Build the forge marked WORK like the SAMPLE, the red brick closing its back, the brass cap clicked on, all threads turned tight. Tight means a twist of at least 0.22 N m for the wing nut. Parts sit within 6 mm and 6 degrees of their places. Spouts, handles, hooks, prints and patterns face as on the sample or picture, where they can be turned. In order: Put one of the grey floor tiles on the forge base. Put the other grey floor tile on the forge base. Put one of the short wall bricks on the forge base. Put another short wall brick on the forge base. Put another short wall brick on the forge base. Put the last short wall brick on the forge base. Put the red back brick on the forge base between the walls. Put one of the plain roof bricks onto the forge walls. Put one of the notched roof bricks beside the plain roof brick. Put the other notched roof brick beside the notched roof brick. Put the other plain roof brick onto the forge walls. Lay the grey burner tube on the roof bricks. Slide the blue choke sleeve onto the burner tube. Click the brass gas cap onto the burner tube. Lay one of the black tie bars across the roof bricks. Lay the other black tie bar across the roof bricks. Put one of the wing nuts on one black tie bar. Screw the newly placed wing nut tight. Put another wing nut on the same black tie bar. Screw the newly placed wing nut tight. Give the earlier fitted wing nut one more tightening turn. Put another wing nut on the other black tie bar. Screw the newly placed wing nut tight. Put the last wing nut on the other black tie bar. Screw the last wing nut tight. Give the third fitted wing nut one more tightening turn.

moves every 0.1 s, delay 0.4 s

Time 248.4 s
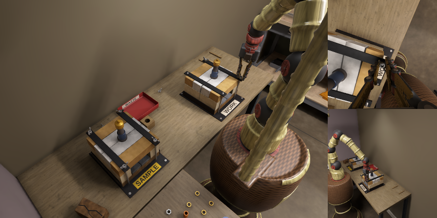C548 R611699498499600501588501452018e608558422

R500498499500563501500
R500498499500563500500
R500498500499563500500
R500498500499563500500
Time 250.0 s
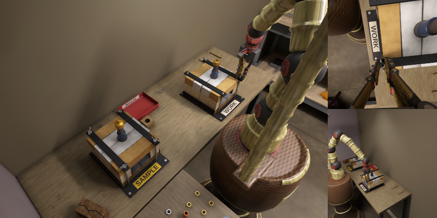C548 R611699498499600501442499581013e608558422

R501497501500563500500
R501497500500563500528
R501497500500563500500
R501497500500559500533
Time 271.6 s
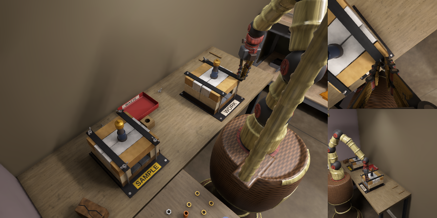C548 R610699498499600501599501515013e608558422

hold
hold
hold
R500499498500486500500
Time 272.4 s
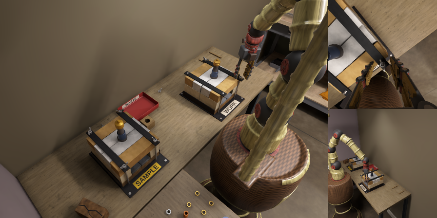C548 R611699498499600501599501516046e608558422

R500499498501437500500
R500498498501438500500
R501498498501438500500
R501498499501437500500
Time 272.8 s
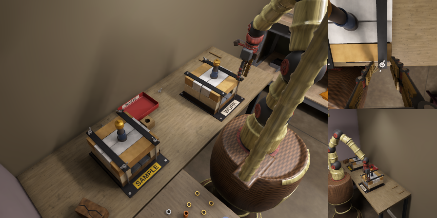C548 R610699498499600501559500581046e608558422

R500499499501437500500
R500499499501437499500
R500499498501438499500
R500498498501438500476
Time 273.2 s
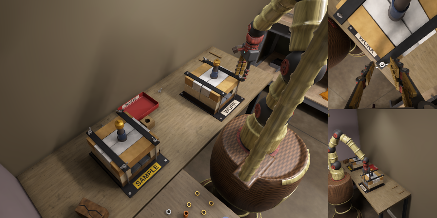C548 R611699498499600501474499597046e608558422

R500498499501437500500
R500498499501451500472
R500499499500475500500
R500499499500493500500
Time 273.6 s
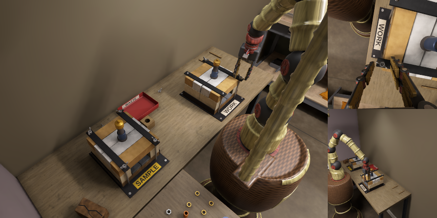C548 R611699498499600501408499540046e608558422

hold
R500498498
hold
hold
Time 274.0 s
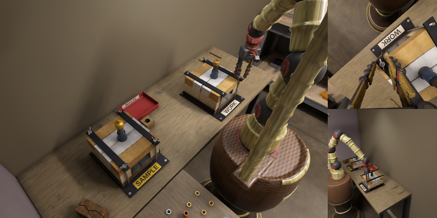C548 R611699498499600501401499485032e608558422

hold
R500498499500512500482
R500498499500525500500
R500499499500531500500
R501499499500531500500
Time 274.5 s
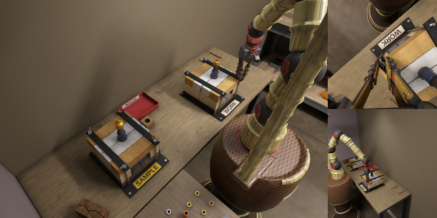C548 R611699498499600501401499485018e608558421

R502499499499532500500
R502499499499531500500
R502499499500524500500
R502499498500517500500
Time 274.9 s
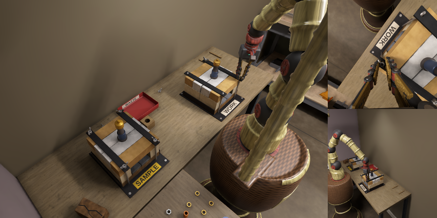C548 R610699498499600501401499512019e608558421

R502499498500513500500
R501498499500499500500
hold
hold
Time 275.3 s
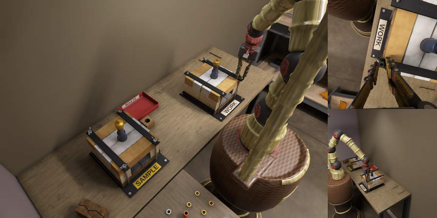C548 R610699498499600501413499549019e608558422

hold
hold
R500498499501501500519
hold
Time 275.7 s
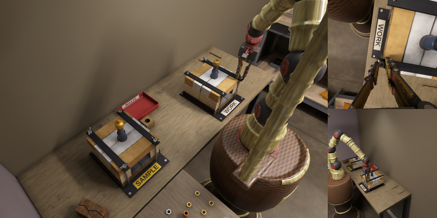C548 R610699498500600500414499551017e608558422

hold
hold
R500499498
hold
hold
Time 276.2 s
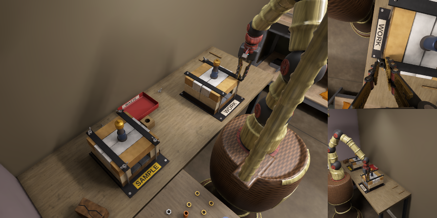C548 R610699499500600501414500551018e608558422

hold
R500485499
R498473501500498500500
R487471512500489500500
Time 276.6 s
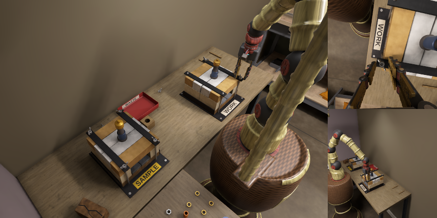C548 R610699498500600501414499552036e608558422

R473479524500477500500
R461487537500468500500
R456493542500463500500
R455497544500461501500
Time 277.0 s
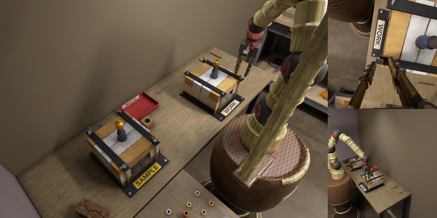C548 R610692499500600501413499550036e607556419

R456498542501461501500
R458500539501464501500
R461502536501466501500
R465506531501470501500
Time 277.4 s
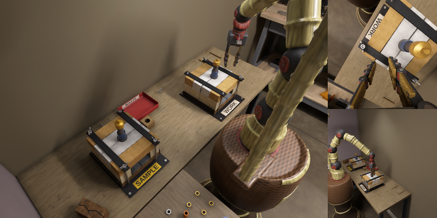C548 R594688515500600500400500505036e603558427

R470510527502474501500
R477514521502481501500
R484517514501486501500
R492516507501492501500
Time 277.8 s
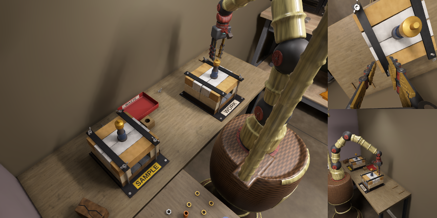C548 R577689532500600500410500456036e596564442

R497513502
R500506499
hold
R500498498
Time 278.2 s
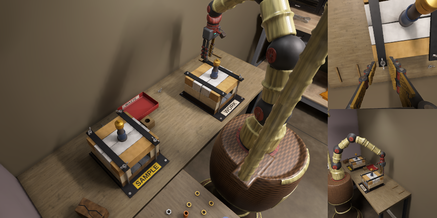C548 R568695540499600500425500434036e591570452

hold
hold
R500499498
R499500498
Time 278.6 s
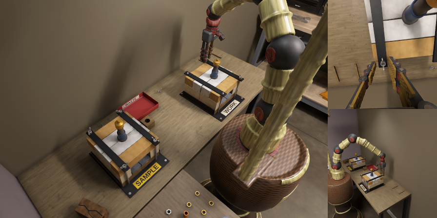C548 R567698541499600501425500433036e591572454

hold
hold
hold
R501498498500500500463
hold
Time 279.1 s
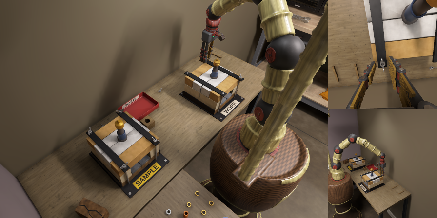C548 R567699540499600501425500433036e590572454

hold
hold
hold
hold
hold
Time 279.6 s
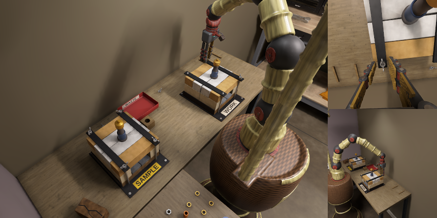C548 R567699540499600501425500433036e591572454

hold
R500498499
hold
hold
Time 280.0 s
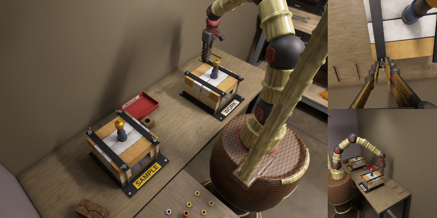C548 R567699540499600501425500433014e591572454

hold
R500498499500506500500
R500498499500517500500
R500498499500526500500
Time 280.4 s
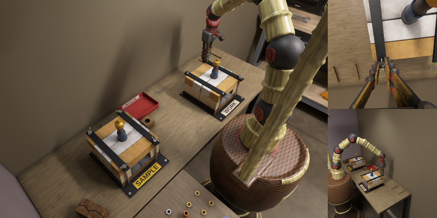C548 R567699540499600501425500434013e590572454

R500498499500529500500
R500498499500530500500
R500498499500530500500
R500498499500530500500
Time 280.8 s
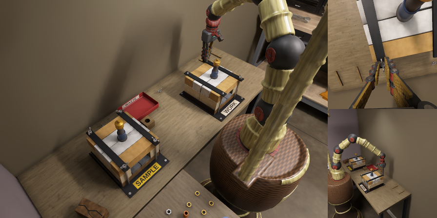C548 R567699540499600501416500446013e590572454

R500498499500530500500
R500498499500530500500
R500498499501530501500
R500498500501530501500
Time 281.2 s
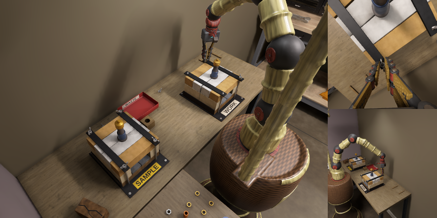C548 R567699540499600501401500485013e590572454

R500498500500530500500
R500498500500526500500
R500498500500519500500
R500498500501513501500
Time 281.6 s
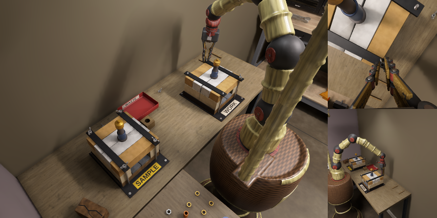C548 R567699540499600501404499527013e590572454

R500498500501511500500
R500498500501510500500
R500498500501510500500
R500498500501511501500
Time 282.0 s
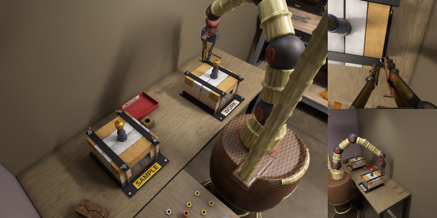C548 R567699540499600500417499556013e590572454

R500498500500511501500
R500498500500511501500
R500498500501511500500
R500498500501511500500
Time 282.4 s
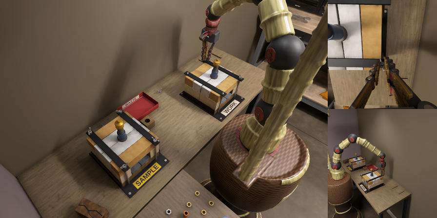C548 R567699540500600501425499567013e590572454

R500498500501511501500
R500498499500497500500
hold
hold
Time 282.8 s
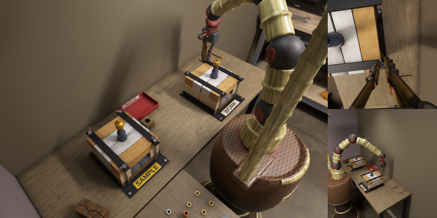C548 R567699540500600501435499576013e590572454

hold
hold
R500498499501499500523
hold
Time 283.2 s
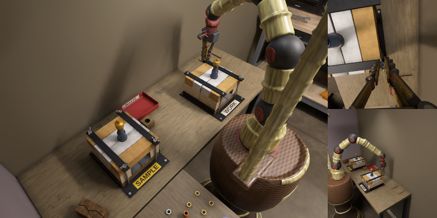C548 R567699540500600500435500576013e590572455

hold
hold
hold
hold
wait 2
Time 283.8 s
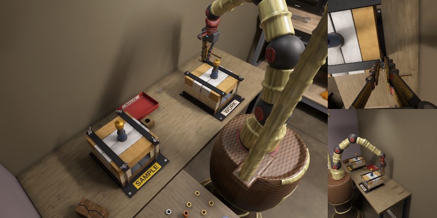C548 R567699540500600500435500576013e590572454

hold
hold
hold
hold
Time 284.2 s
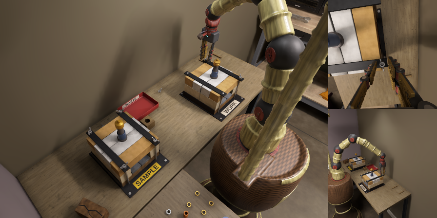C548 R567699540500600501435499576036e590572454

R500485498
R500470498500500500494
R500453498
R497447496500499500500
R481449486500493500500
R463459474499487500500
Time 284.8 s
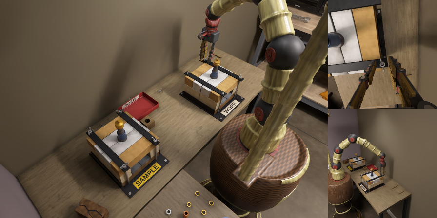C548 R567697540500600501435500576036e590572454

R449476464499483500500
R443490461500481500500
R442501458500479500500
R443504459500479501500
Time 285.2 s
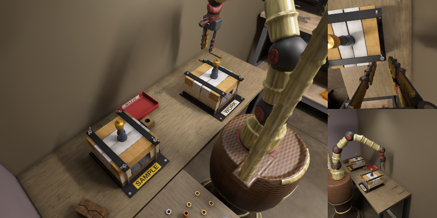C548 R565678538499600501432499573032e591565445

R443506458499479501500
R443506459499479501500
R443506459499479501500
R443507459500480501500
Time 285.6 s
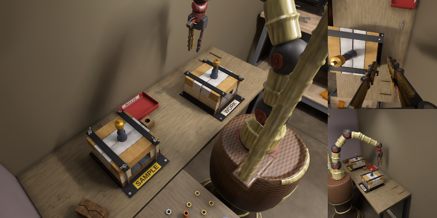C548 R542672523500600501415499553030e585561436

R443507459500480501500
R443507459500479501500
R443506460499479501500
R444507460499479501500
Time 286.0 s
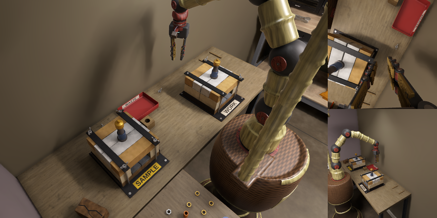C548 R518675507500600501403499525030e577562431

R443507461500479501500
R444507460500480501500
R444506460499480501500
R444506460499479501500
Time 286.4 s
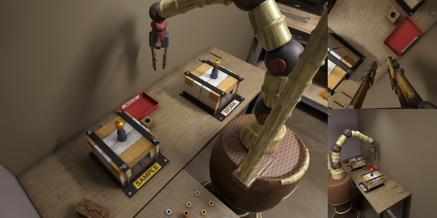C548 R494678490500600501400500496030e567564427

R443507460500479502500
R444508460500479501500
R444509460500480501500
R444513462500480501500
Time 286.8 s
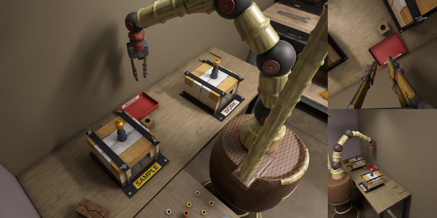C548 R470681474500600501405500468030e554569424

R448524464500481502500
R453534467499483502500
R463547473499486501500
R472554480500489501500
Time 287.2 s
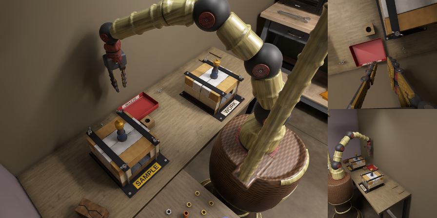C548 R446684458500600501419500442030e538578420

R483557487500493501500
R492553493500496502500
R498547498
R502540499
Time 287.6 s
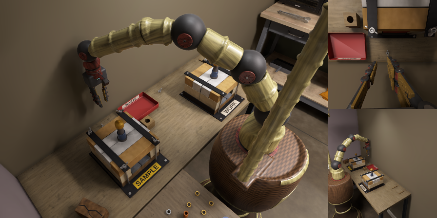C548 R426697444499600501435500424030e522592417

R502533500
R502525500
R502513500
R502504500
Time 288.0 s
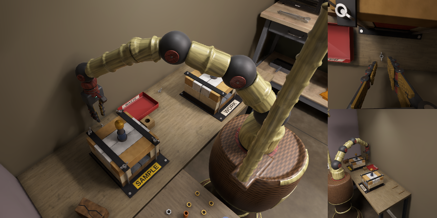C548 R420720440499600501441500419030e514605416

hold
hold
hold
hold
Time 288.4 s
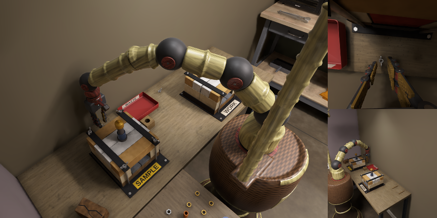C548 R420731440498600501441500419030e512610417

R502498501
R503497501
hold
hold
hold
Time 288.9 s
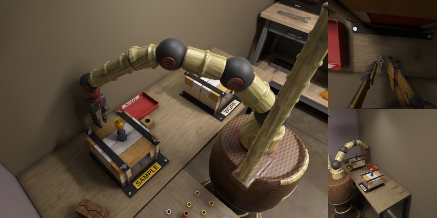C548 R420731440498600501441499419030e512611417

R502505500
R503511501500501499500
R503515501
R501512501
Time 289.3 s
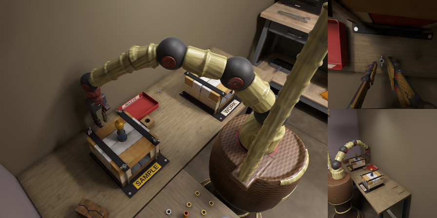C548 R421731441498600501441499419030e512610417

R501510500
R502506500500500501500
R502502499
hold
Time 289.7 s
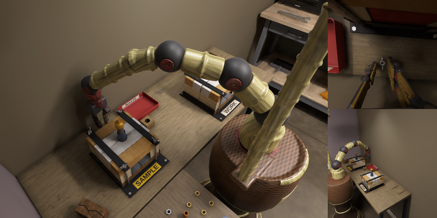C548 R421736441499600501440500420030e511613417

hold
R501498500500500500476
hold
hold
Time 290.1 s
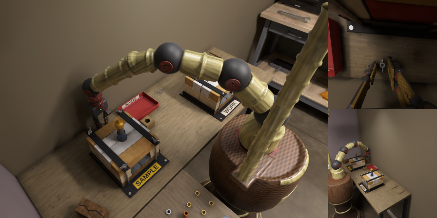C548 R421739441499600501440500420030e510615418

hold
hold
hold
hold
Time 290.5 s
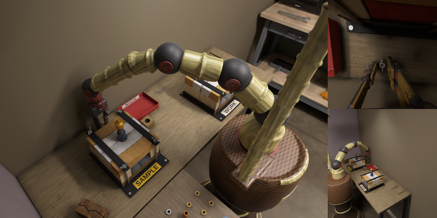C548 R421739441499600501440500420027e510615418

hold
hold
hold
hold
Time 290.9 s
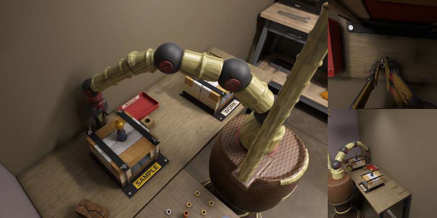C548 R421739441499600501440500420014e510615418

hold
R502484500
R501468500
R501450500
R503443500
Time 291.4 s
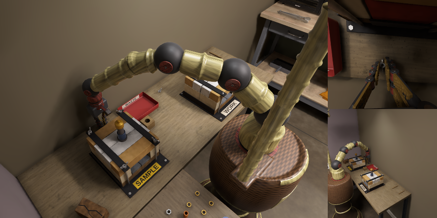C548 R421739441499600501440500420013e510615418

R503434500
R506431501500499499500
R519432503500494499500
R535440505500490499500
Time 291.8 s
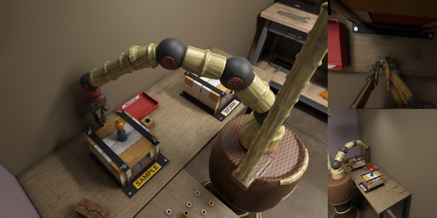C548 R421729441498600501440500420013e513609417

R551450507500486500500
R562461509500483499500
R568472510500480499500
R569479511500479498500
